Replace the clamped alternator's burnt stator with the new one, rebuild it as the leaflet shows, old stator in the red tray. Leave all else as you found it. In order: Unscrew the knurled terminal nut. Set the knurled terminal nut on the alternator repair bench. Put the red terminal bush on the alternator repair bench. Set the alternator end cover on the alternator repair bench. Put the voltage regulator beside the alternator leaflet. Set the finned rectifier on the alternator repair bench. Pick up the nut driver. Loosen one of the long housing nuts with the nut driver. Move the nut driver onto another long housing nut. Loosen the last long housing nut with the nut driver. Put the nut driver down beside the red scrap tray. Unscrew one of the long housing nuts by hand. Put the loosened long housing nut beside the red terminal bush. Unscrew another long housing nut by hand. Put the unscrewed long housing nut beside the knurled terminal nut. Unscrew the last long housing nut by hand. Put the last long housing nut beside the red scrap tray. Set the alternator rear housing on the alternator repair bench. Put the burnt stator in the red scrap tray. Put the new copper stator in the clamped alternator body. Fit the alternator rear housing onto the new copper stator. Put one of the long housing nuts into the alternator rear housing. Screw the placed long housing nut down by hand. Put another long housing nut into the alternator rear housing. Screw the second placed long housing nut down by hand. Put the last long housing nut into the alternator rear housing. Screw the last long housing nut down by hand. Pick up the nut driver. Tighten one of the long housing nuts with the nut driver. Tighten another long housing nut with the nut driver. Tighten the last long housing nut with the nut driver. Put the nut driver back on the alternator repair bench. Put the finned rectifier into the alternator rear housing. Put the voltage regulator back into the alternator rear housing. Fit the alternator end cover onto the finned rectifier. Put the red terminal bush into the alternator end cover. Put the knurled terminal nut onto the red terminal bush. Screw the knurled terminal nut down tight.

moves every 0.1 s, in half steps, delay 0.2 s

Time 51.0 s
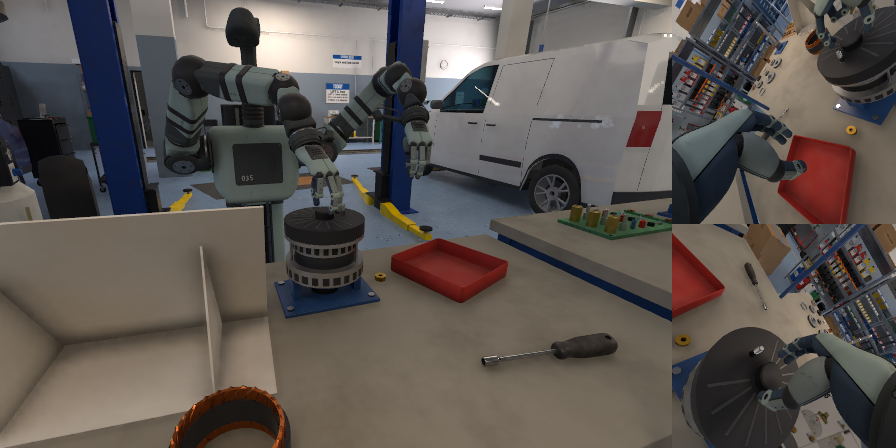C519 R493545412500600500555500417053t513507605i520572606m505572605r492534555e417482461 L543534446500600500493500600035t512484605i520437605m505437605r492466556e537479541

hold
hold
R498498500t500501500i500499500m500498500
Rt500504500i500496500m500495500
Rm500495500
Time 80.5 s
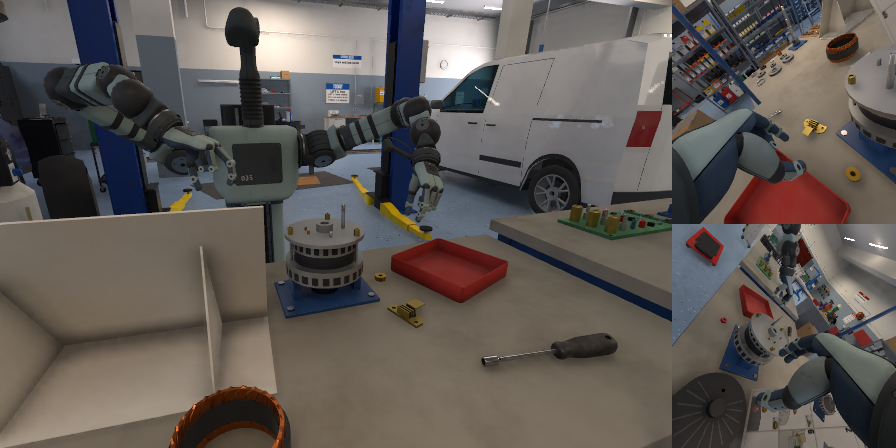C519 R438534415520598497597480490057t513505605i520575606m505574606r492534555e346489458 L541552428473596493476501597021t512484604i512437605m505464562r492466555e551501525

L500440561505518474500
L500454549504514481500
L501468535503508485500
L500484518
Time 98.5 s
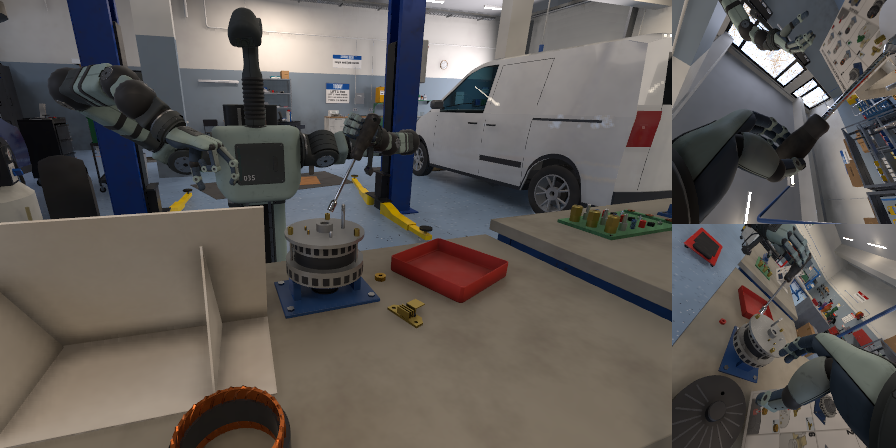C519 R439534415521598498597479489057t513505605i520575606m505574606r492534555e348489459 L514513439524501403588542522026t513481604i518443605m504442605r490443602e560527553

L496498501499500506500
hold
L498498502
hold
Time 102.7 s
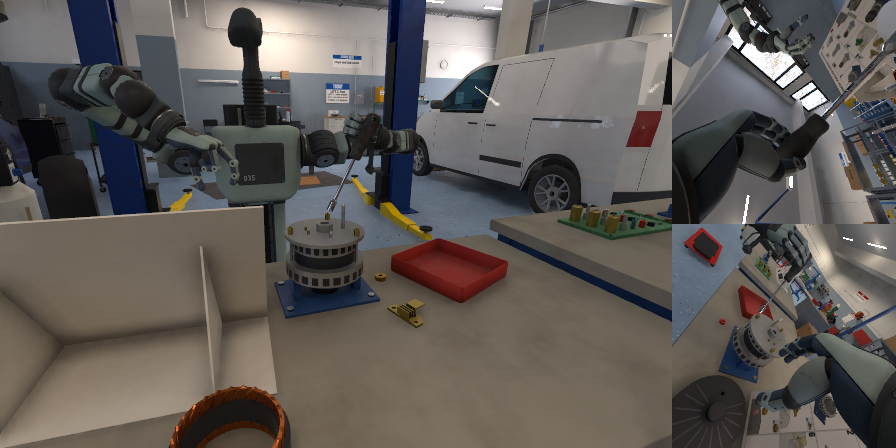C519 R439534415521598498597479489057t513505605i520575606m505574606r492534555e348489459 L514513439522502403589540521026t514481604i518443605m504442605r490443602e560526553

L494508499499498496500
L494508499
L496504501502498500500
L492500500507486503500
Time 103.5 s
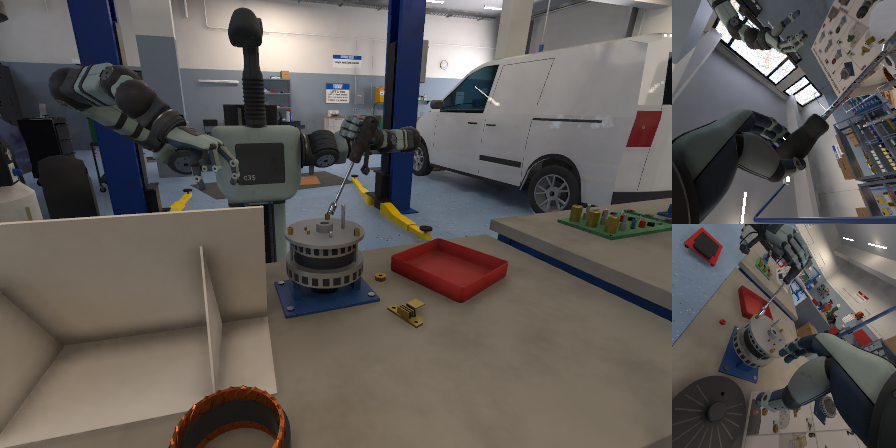C519 R440534416521598498597479489057t513505605i520575606m505574606r492534555e348489459 L513514438531505405587539530026t513481604i518443605m504442605r490443602e560524551

L489500496513472505500
L485498499504494501500
L490502502487528495500
L498504500498508498500
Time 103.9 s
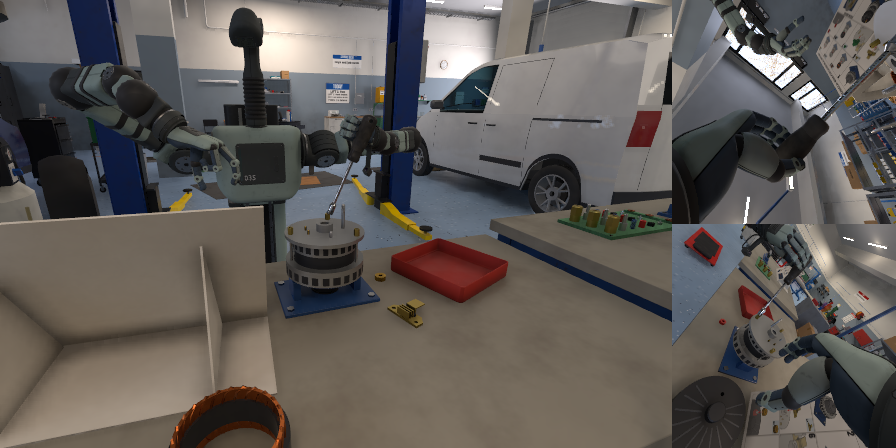C519 R440534416521598498597479489057t513505605i520575606m505574606r492534555e348489459 L512514438528504404588539527026t512481604i518443605m504442605r490443602e560523550

L496502499515470505500
L490500502509480502500
L495502503495508497500
L502504502493516497500
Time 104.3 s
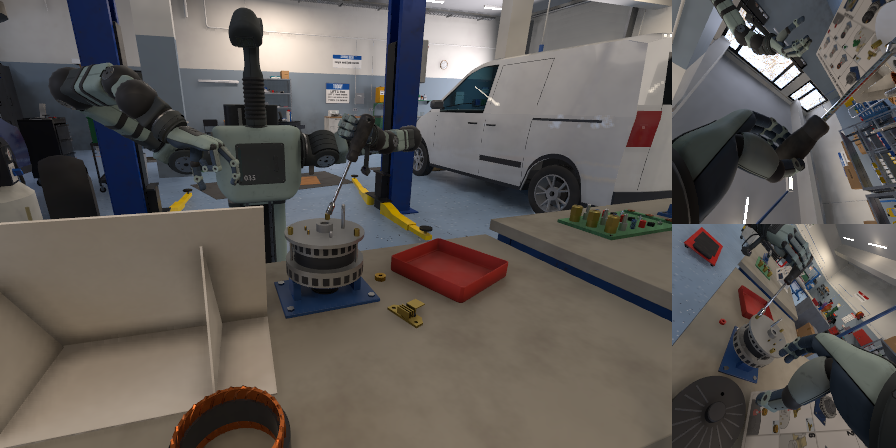C519 R440534416521598498597479489057t513505605i520575606m505574606r492534555e348489459 L511514437528504404588539527026t512482604i518443605m504442605r490443602e560522549

hold
hold
hold
L481496498499512486500
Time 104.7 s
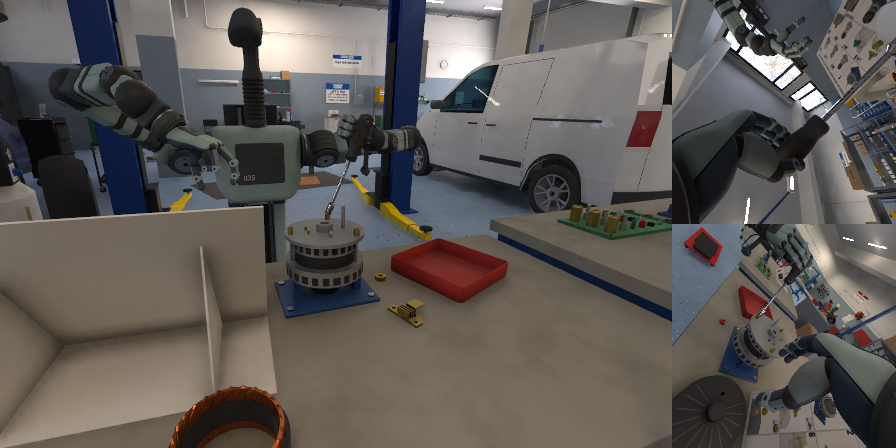C519 R440534416521598498597479489057t513505605i520575606m505574606r492534555e348489459 L511513438523501403590538522026t512482604i518443605m504442605r490443602e560523550

L467490490501518475500
L454490483513492475500
L449494482522466477500
L455498489513494473500
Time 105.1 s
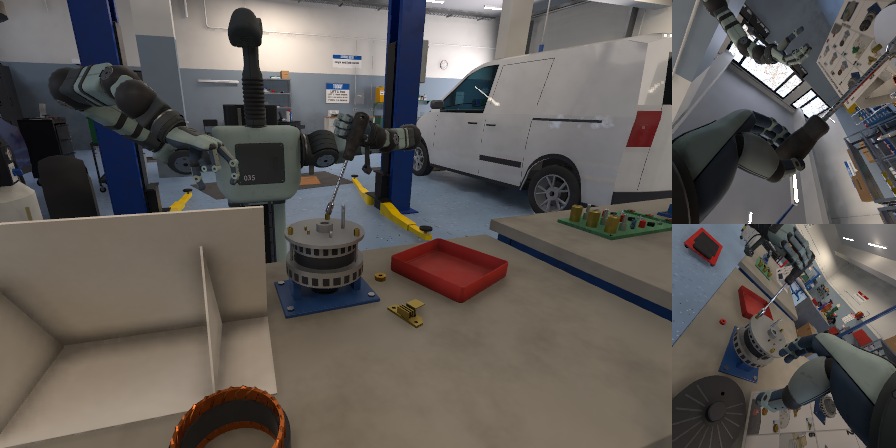C519 R440534416521598498597479489057t513505605i520575606m505574606r492534555e348489459 L507512437517499401594531516026t512482604i518443605m504442605r490443602e560521548

L466502493503532473500t506467487
L471506490508510478500
L469510488514468481500
L468510492510484480500
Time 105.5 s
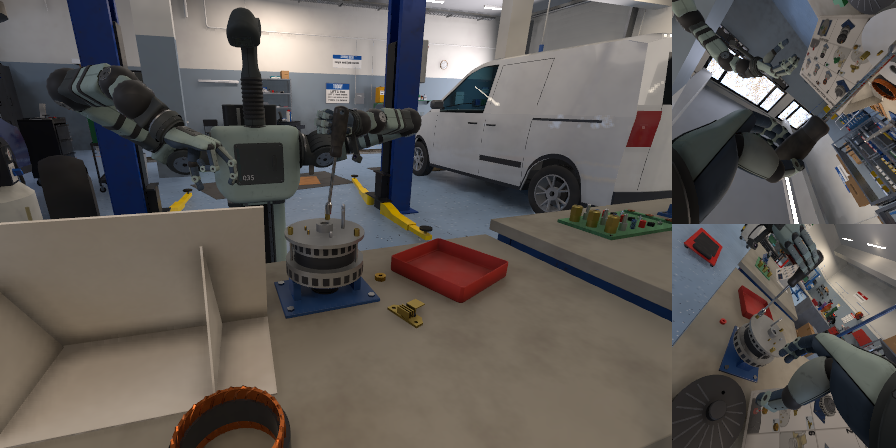C519 R439534416521598498597479489057t513505605i520575606m505574606r492534555e348489459 L498510434519503402597512519026t511481604i518443605m504442605r490442602e558510542

L479510496507526482500
L498510498504526491500
L506510501504498497500
L502510502504488497500
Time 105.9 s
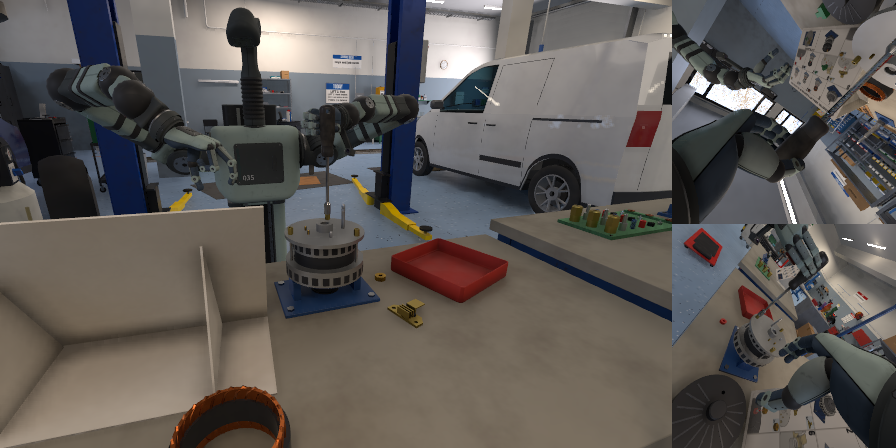C519 R439534416521598498597479489057t513505605i520575606m505574606r492534555e348489459 L493510432527504404596499527026t512482604i518443605m504442605r489443602e554501537

hold
L498512500502498500500
hold
hold
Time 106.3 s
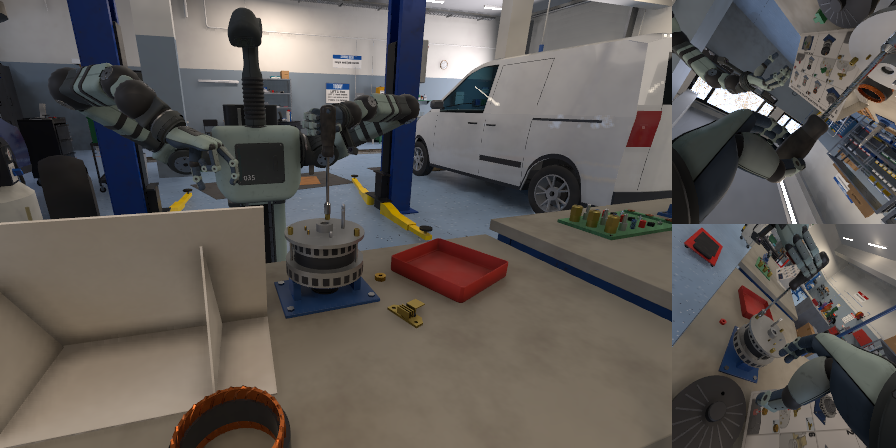C519 R439534416521598498597479489057t513505605i520575606m505574606r492534555e348489459 L493510432524505403597496524026t513482604i518443605m504443605r490443602e554499537

L504512501504528499500
L507512503504556497500
L515512503502568498500
L515512501502564500500
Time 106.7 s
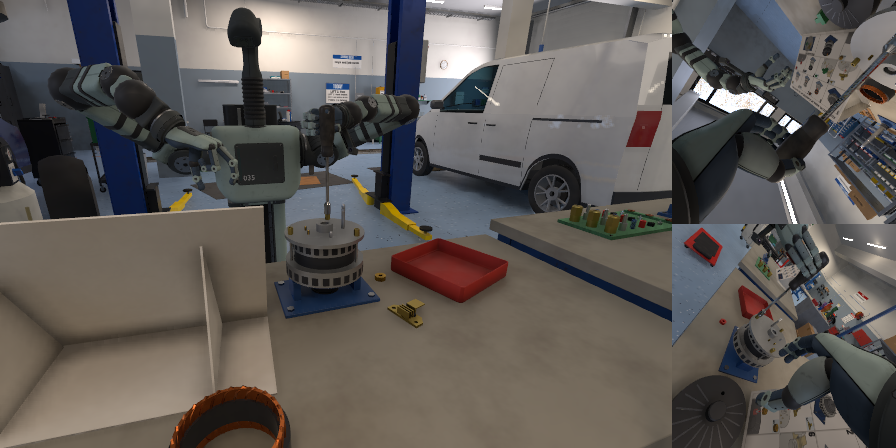C519 R439534416521598498597479489057t513505605i520575606m505574606r492534555e348489459 L493510432523505403597496523026t512482604i518443605m504442605r490443602e555501537

L508512500502542500500
L502512500502512500500
L494512501502472500500e502504508
L490512500504442499500e498490509
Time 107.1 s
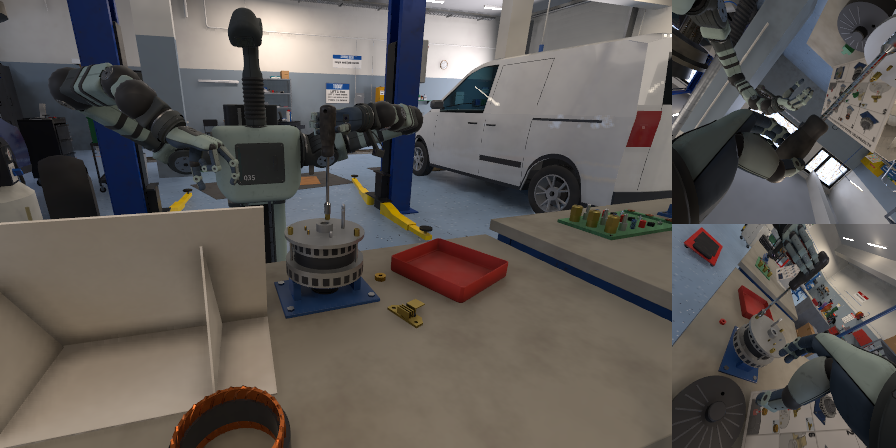C519 R440534415521598498597479489057t513505605i520575606m505574606r492534555e348489459 L494510432478505403597496478026t512482604i518443605m504443605r490443602e557508537

L490512502504434499500e489468498
L492512502504440499500
L494512499504452499500t506466487r501505499
L496512499502462500500
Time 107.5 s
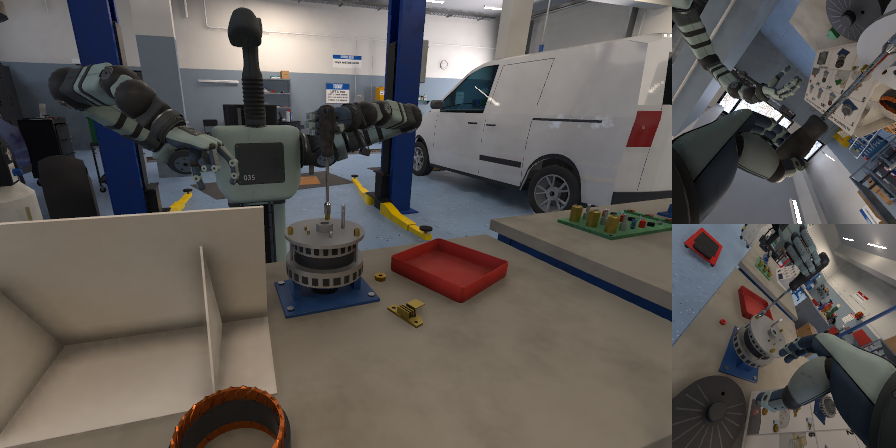C519 R439534416521598498597479489057t513505605i520575606m505574606r492534555e348489459 L493510432509505401600496509026t512482604i518443605m504443605r490443602e556505538

L498514498502466500500
L498514500504466499500
L496500499500466500500
L492496502500470500500e423420463
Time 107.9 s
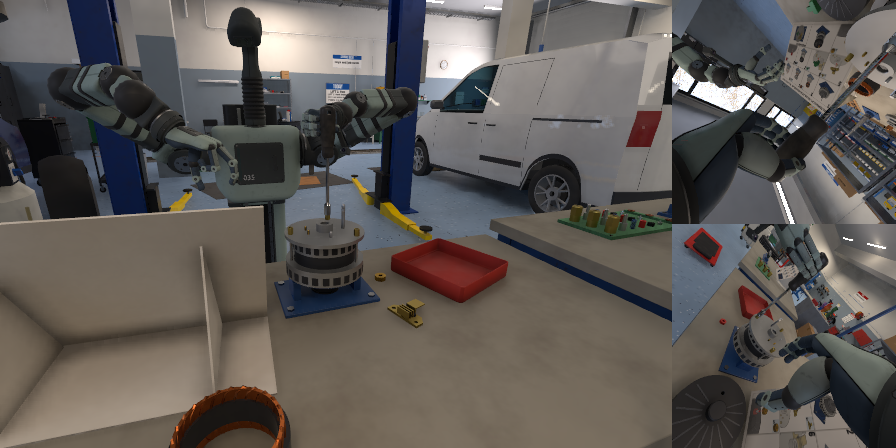C519 R439534415521598498597479489057t513505605i520575606m505574606r492534555e348489459 L494511432538506408592496538026t514482605i518443605m504443605r490443602e550493533

L493494504498480500500e450452474
Le479482488
hold
hold
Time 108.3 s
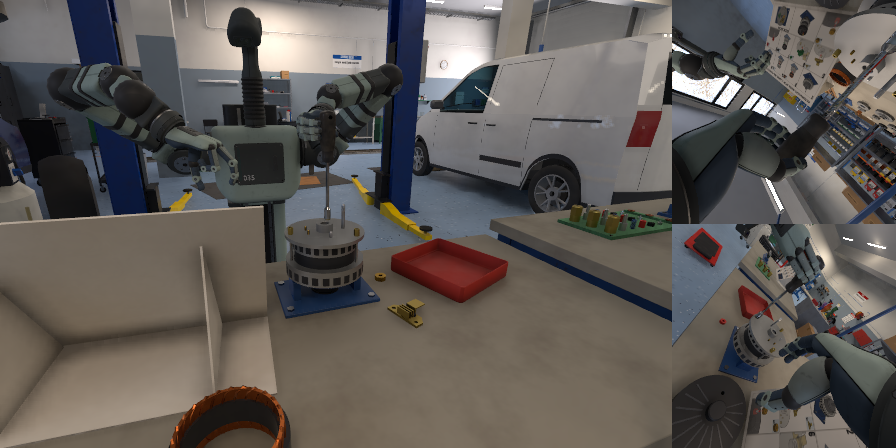C519 R439534415521598498597479489057t513505605i520575606m505574606r492534555e348489459 L493512431555506417583495555026t515482605i518443605m504443605r490444602e537478526

L498494502500486502500e459470480
L496492501500474502500e418446460
L496492499500468500500t502466487i498520493e396444452
L498494500498466500500e387452456
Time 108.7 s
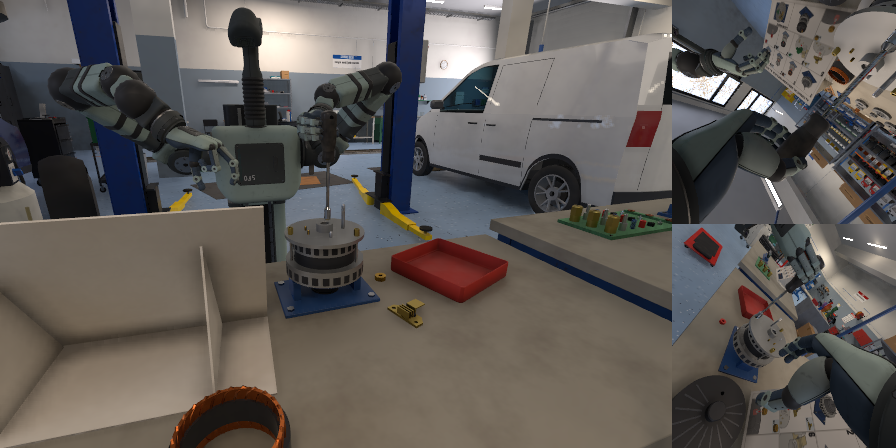C519 R440534415521598498597479489057t513505605i520575606m505574606r492534555e348489459 L494512431558506419581495558026t515482605i518443605m504443605r490444602e533476525

L498494502498466500500
L498492502498466500500e378466474
L500492502498466500500e378474484
L500492502496468501500e390484492
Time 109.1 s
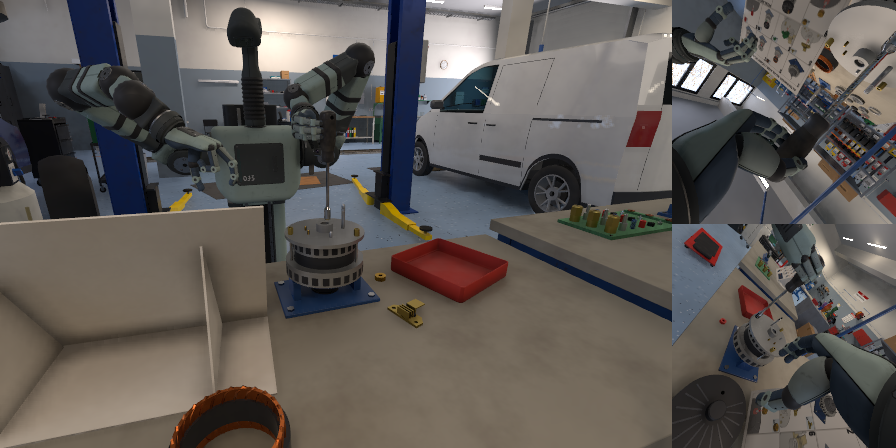C519 R439535415521598498597479489057t513505605i520575606m505574606r492534555e348489459 L493511431574506433567494574026t515482605i517443605m505443605r490444602e512466517

L500492502496480501500t501466486i500519493e432494496
L501494504e474500495
L503500504500498502500e497502495
hold
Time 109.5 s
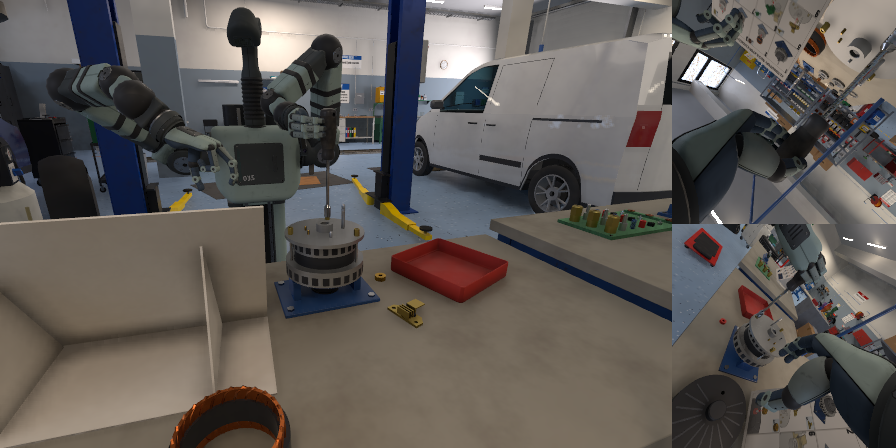C519 R439534415521598498597479489057t513505605i520575606m505574606r492534555e348489459 L493510431586505449551495586026t514482605i517443605m504443605r490444602e491461515

hold
hold
hold
L501502504
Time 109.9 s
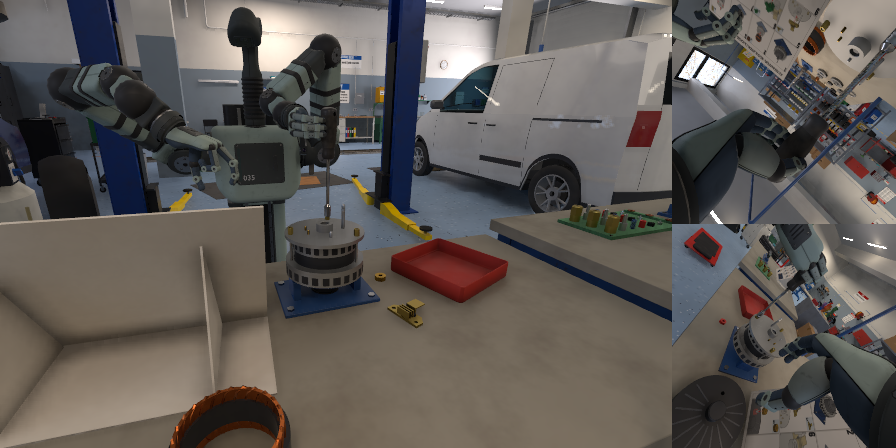C519 R439534415521598498597479489057t513505605i520575606m505574606r492534555e348489459 L493510431587505450550495587026t514482605i518443605m504443605r490444602e491461515

L503504504
L503502504
hold
hold
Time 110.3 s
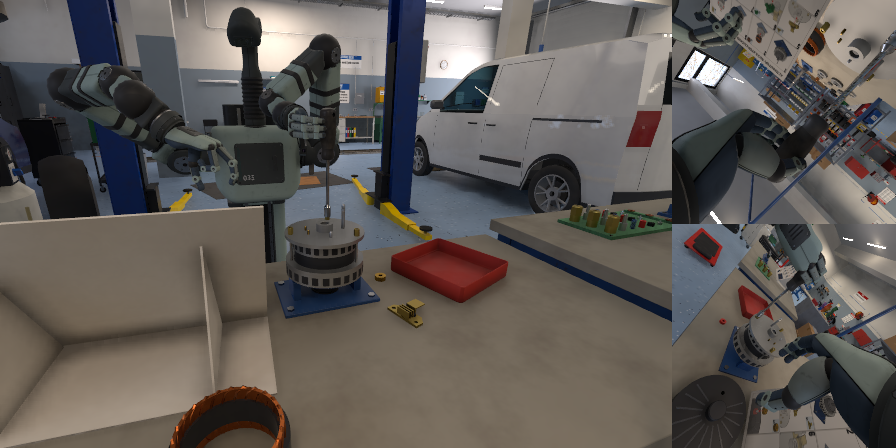C519 R439534415521598498597479489057t513505605i520575606m505574606r492534555e348489459 L493511431587506450550495586026t514482605i518443605m504443605r490444602e490461515

L500500502500486500500t501466486e458502492
L500498500500470500500e420506488
L498498498500464500500
L498498498498466500500e427518480
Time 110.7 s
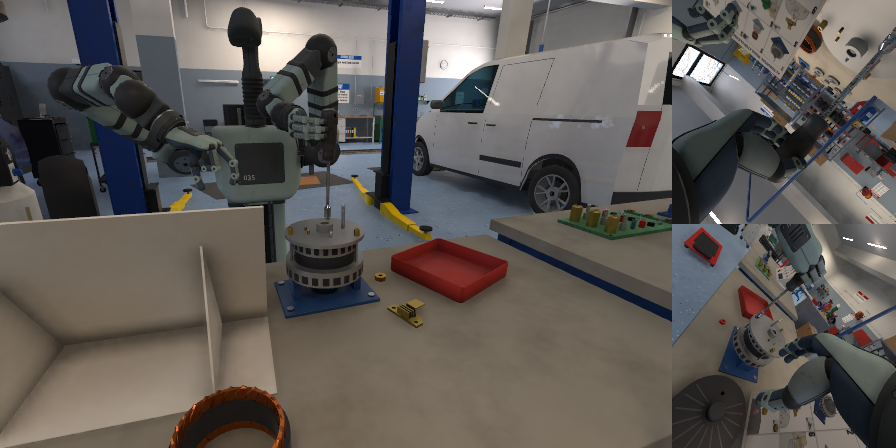C519 R439534415521598498597479489057t513505605i520575606m505574606r492534555e348489459 L494511431590506456544495590026t514482605i518443605m504443605r490444602e487461515

L500498500498478500500
hold
hold
hold
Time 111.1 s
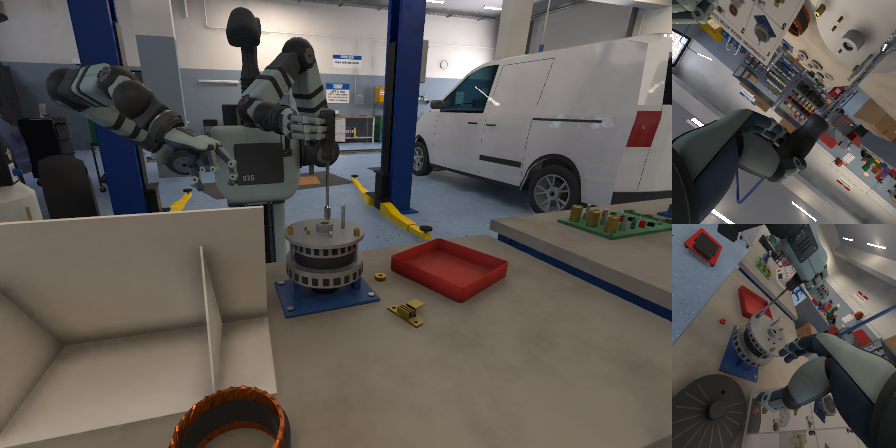C519 R439534415521598498597479489057t513505605i520575606m505574606r492534555e348489459 L493511431597505475526496597026t514482605i518443605m504443605r490444602e472464512

hold
hold
hold
L503496504
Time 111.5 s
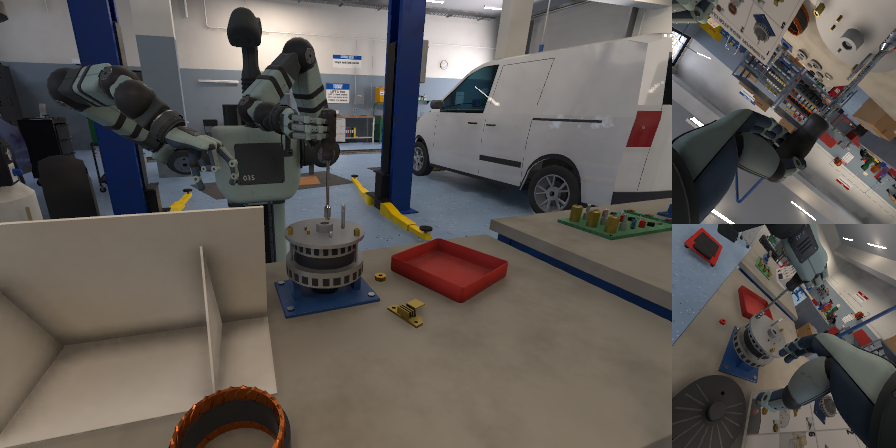C519 R439534415521598498597479489057t513505605i520575606m505574606r492534555e348489459 L493511431597505475526496597026t514482605i518443605m504443605r490444602e472464512

hold
hold
hold
L501498504500508500500
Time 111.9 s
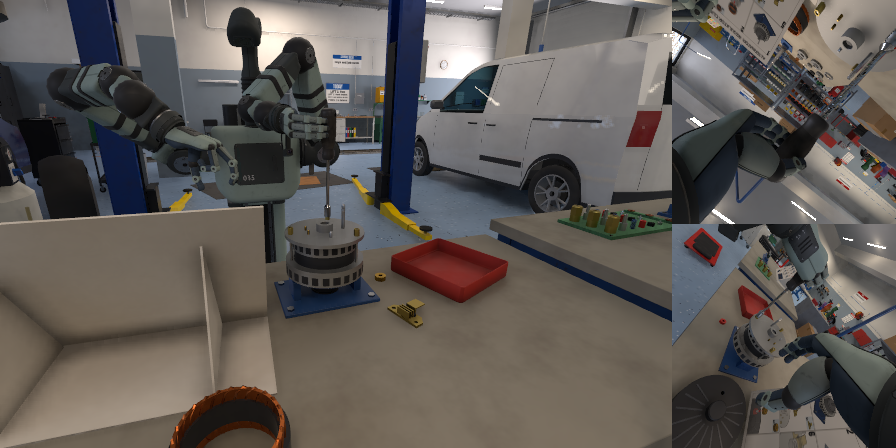C519 R439534415521598498597479489057t513505605i520575606m505574606r492534555e348489459 L493511431597505474526496597026t514482605i518443605m504443605r490444602e472464512

L501498504500516500500
L503498505500518500500t500467487
L503498505500514500500
L501486504500508500500
